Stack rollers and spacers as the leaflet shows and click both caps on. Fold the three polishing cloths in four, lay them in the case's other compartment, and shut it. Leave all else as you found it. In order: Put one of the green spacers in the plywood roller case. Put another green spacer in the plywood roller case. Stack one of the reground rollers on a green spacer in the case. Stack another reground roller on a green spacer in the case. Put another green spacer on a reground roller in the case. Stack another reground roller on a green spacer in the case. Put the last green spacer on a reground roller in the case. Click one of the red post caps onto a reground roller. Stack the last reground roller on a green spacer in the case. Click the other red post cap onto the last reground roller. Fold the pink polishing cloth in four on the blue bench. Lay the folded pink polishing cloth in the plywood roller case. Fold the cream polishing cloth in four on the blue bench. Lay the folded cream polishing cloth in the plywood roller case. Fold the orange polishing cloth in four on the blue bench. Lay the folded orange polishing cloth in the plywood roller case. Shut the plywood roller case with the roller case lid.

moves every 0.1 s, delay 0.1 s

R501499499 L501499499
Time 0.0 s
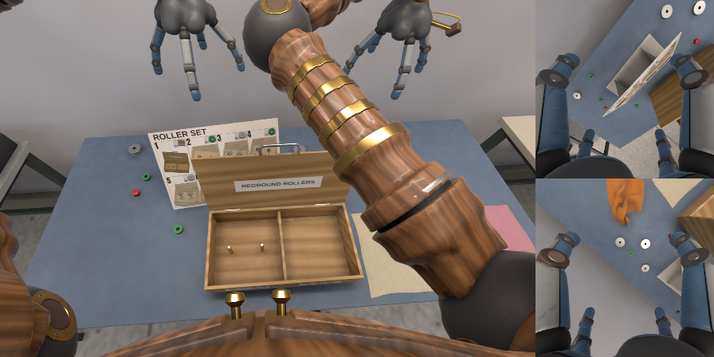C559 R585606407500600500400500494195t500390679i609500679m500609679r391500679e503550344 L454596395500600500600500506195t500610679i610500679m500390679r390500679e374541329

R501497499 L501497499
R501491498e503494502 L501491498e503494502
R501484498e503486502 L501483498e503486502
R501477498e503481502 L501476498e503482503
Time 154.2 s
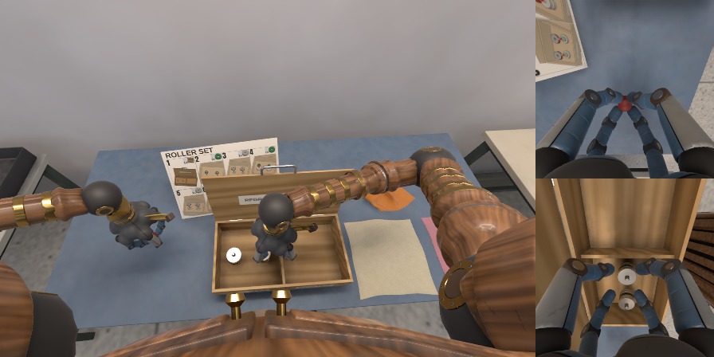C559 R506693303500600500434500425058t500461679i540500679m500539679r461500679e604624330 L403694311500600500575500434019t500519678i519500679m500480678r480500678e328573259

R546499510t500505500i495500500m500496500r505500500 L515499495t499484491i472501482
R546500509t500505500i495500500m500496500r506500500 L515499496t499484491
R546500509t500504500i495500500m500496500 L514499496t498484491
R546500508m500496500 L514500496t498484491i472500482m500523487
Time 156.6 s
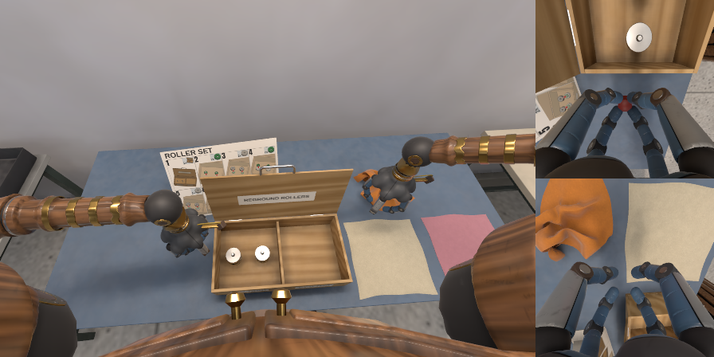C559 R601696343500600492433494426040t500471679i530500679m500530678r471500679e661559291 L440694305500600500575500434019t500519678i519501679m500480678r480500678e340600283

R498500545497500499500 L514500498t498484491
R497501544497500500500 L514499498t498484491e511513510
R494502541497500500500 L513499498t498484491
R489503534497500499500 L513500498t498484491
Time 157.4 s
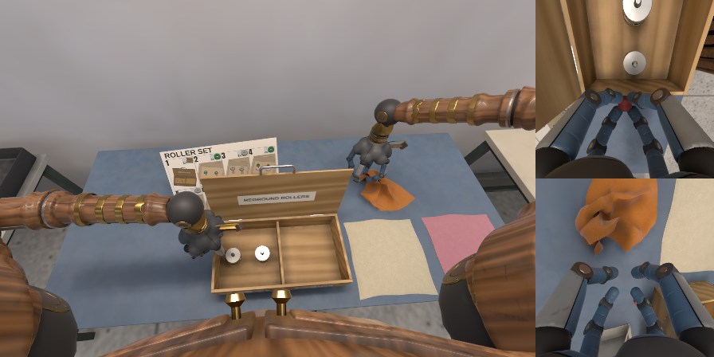C559 R592699373501598480433486427040t500471679i530500679m500530678r471500679e645568318 L453694304500600500575500434019t500519678i519501679m500480678r480500678e349610293

R460507496498500500500e479512521 L513500495t498484491
R457508492498500499500e476510523 L513500496t498484491e512511507
R455509490498500499500e476511522 L513501496t498484491e513513507
R455509488498500500500e476514520 L513501495t498484491e513512508
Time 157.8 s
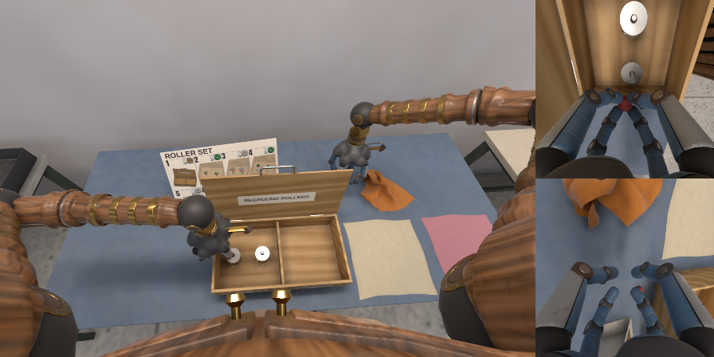C559 R574703372501597477433484428040t500471679i530500679m500530678r471500679e636573327 L459695302500600500575501434019t500519678i519501679m500480678r480500678e355614297

R458509486498500500500e478513517 L513501494t498484491e513510508
R463512481e481514513 L513501494t498484491e513510507
R470513476e486514508 L513500495t498484491e512509507
R479512475e492512504 L511500495t498484491e510508505
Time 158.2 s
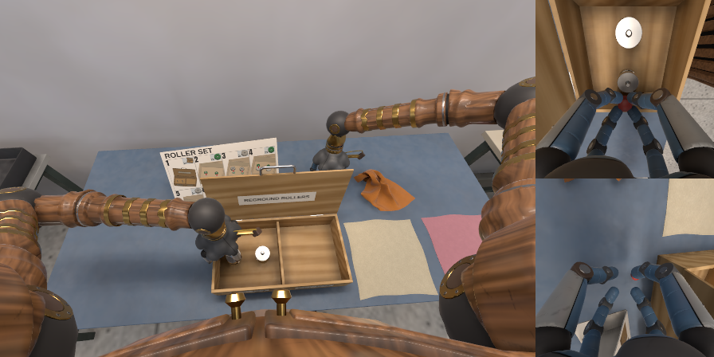C559 R557708365502597475433482428040t500471679i530500679m500530678r471500679e627578334 L465695300500600500575500434019t500519678i519501679m500480678r480500678e361619300

R486510478500500501500e496510501 L508501496t498484491
R489508483e495508502 L506500497t498484491
R493505490e497506501 L504500498t498484491r528500482
R497501495 Lt498484491m500523487
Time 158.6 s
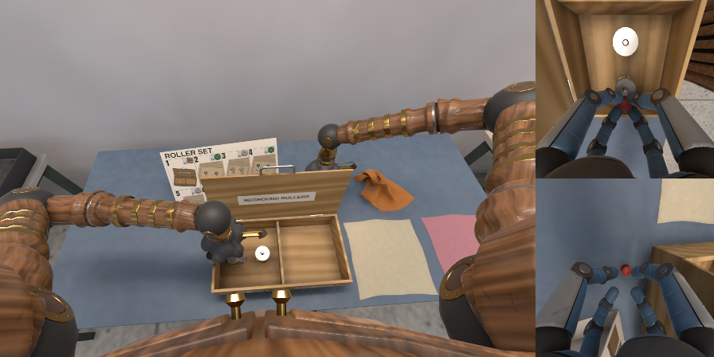C559 R550712357501597475433482428040t500471679i530500679m500530678r471500679e624582336 L468696299500600500575500434019t500519678i519501679m500480678r480500678e364622302

Lt498484491
Lt498484491r527500483
Lt498484491
Lt498484491
Lt498484491
Lt498484491
Lt498484491
Lt498484491
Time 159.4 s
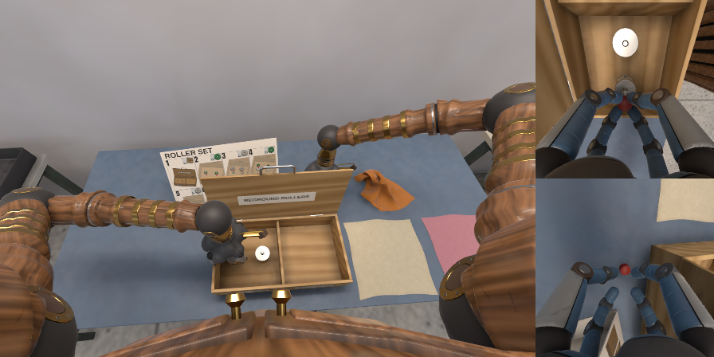C559 R550712356501597474433482428040t500471679i530500679m500530678r471500679e625582335 L468696299500600500575500434019t500519678i519501679m500480678r480500678e365623302

Lt498484491
R499499499 L498500498t498484491
Lt498484491
L499500499t498484491
L500500499t498484491
Lt498484491
L500500499t498484491
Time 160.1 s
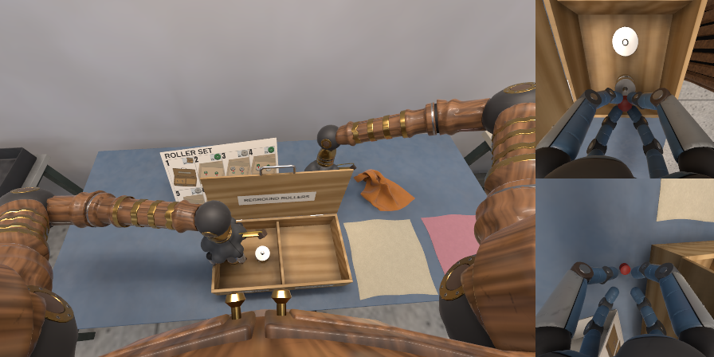C559 R550712356501597474433482428040t500471679i530500679m500530678r471500679e624582335 L468696299500600500575500434019t500519678i519501679m500480678r480500678e364622302

L500502499t498484491
L500505499t498484491
L500509499t498484491
L500512499t498484491
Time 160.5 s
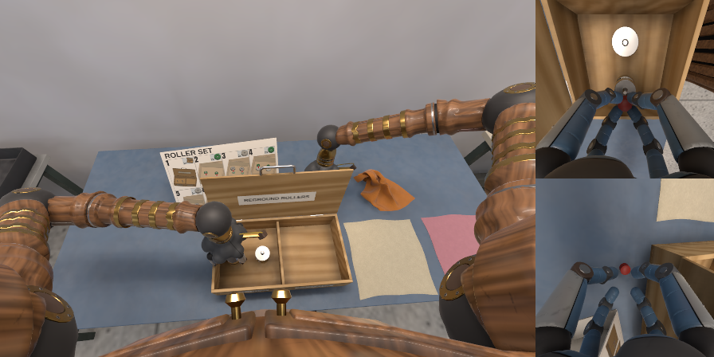C559 R550712356501597474433482428040t500471679i530500679m500530678r471500679e624582335 L468698299500600500575500434019t500519678i519501679m500480678r480500678e365623302

L500512499500500500500t498484491
L500512498t498484491
L500510498t498484491e500503496
L499506499t498484491e499503496
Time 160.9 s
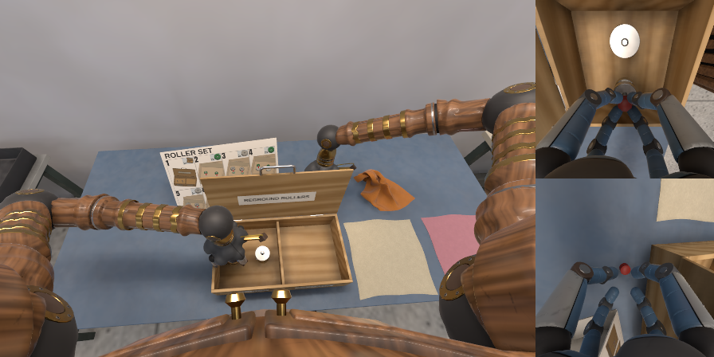C559 R550712356501597474433482428040t500471679i530500679m500530678r471500679e624583335 L468704299500600500575500434019t500519678i519501679m500480678r480500678e365624301

L499503499t498484491i472501482
Lt498484491
Lt498484491
Lt498484491
Lt498484491
Lt498484491
L500501499t498484491
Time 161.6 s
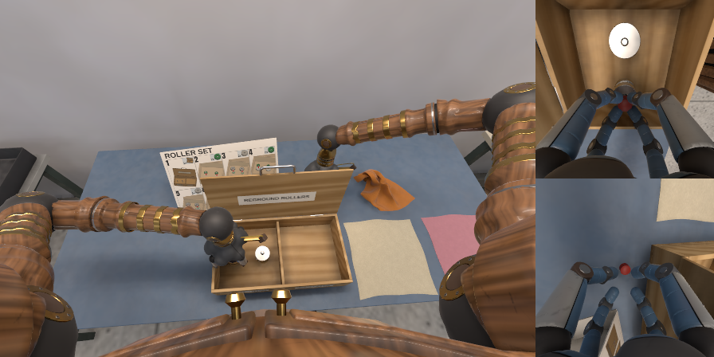C559 R550712356501597474433482428040t500471679i530500679m500530678r471500679e624582335 L468705299500600500575500434019t500520678i519501679m500480678r480500678e365625300

Lt498484491
L500501499t498484491m501523486
L499501499t498484491
L499502499t498484491r528500482
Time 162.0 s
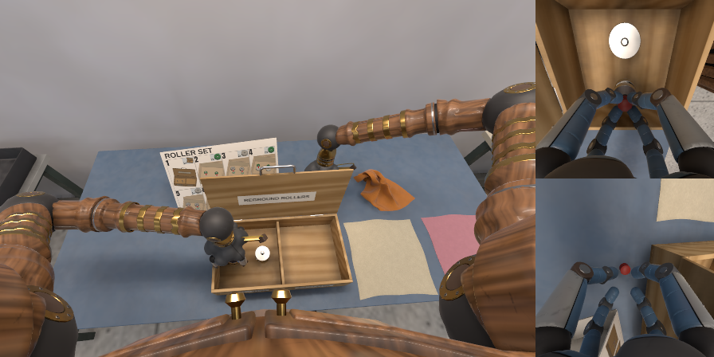C559 R550712356501597474433482428040t500471679i530500679m500530678r471500679e624582335 L468705299500600500575500434019t500520678i519501679m500480678r480500678e365625300

Lt498484491
L500501499t498484491i472500482
L500501499t498484491r527500483
L500501499t498484491
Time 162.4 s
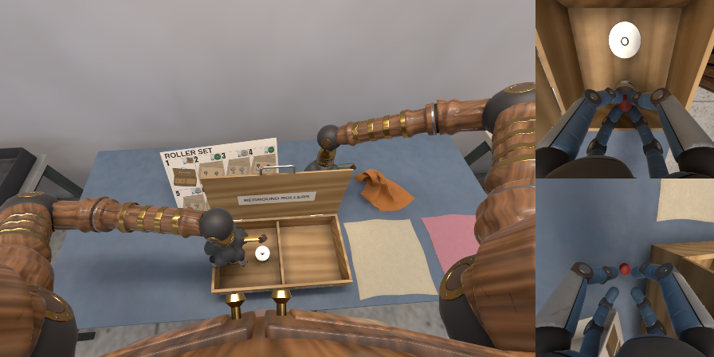C559 R550712356501597474433482428040t500471679i530500679m500530678r471500679e624582335 L468706299500600500575500434019t500520678i519501679m500480678r480500678e365625300

L500501499t498484491m500523487
L500501499t498484491r528500482
L500501499t498484491
L500501499t498484491r527500483
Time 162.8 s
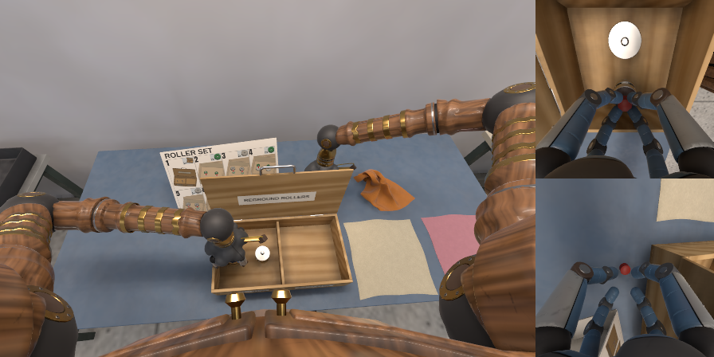C559 R550712356501597474433482428040t500471679i530500679m500530678r471500679e624582335 L468707299500600500575500434019t500520678i519501679m500480678r480500678e365625300

L500501499t498484491
L499501499t498484491
L499502499t498484491
Lt498484491
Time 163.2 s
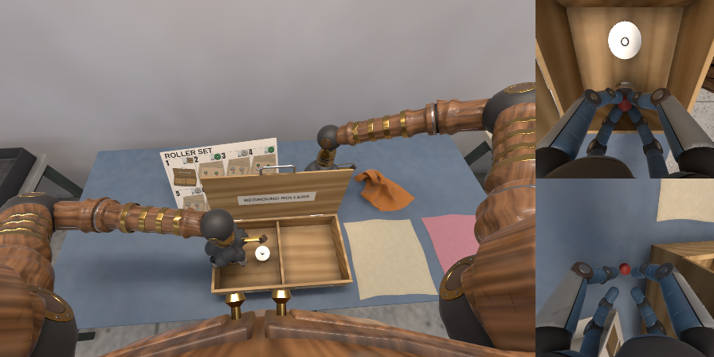C559 R550712356501597474433482428040t500471679i530500679m500530678r471500679e624582335 L468707299500600500575500434019t500520678i519501679m500480678r480500678e365625300

L500501499t498484491
L500501499t498484491
L500501499t498484491m500523486
L500501499t498484491
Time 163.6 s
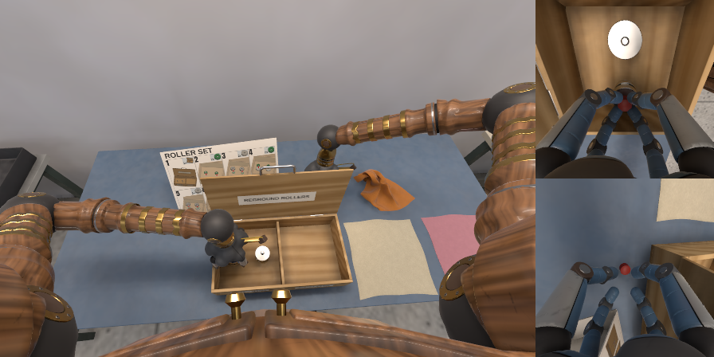C559 R550712356501597474433482428040t500471679i530500679m500530678r471500679e624582335 L468708299500600500575500434019t500520678i519501679m500480678r480500678e365625300

L500502499t498484491
Lt498484491
L499501499t498484491
L499502499499500500500t498484491
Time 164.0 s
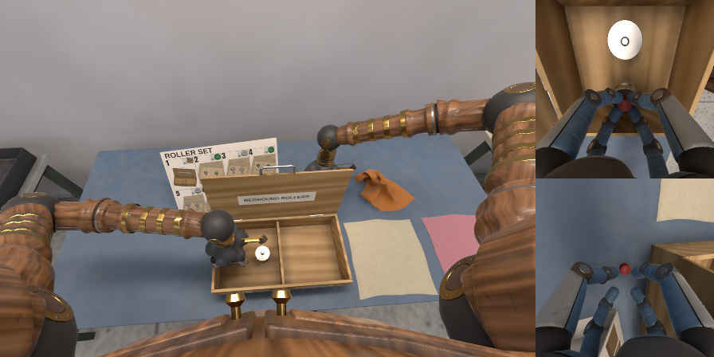C559 R550712356501597474433482428040t500471679i530500679m500530678r471500679e624582335 L468709299500600500575500434019t500520678i519501679m500480678r480500678e365625300

Lt498484491
L500503499t498484491
Lt498484491
L499499499t498484491i473500482
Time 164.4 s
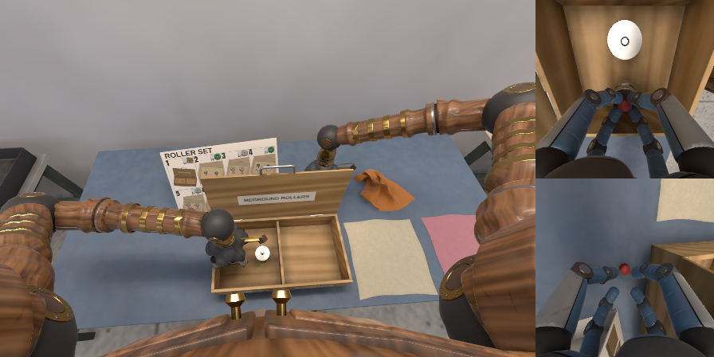C559 R550712356501597474433482428040t500471679i530500679m500530678r471500679e624582336 L468709299500600499575500434019t500519678i519501679m500480678r480500678e365625300

Lt498484491
Lt498484491r528500482
L500499499t498484491r527500483
Lt498484491
Lt498484491
Lt498484491
Lt498484491
L500500499t498484491
Lt498484491
L500501499t498484491i473500483
Lt498484491
L500502499t498484491
Lt498484491
L500503499t498484491
Lt498484491
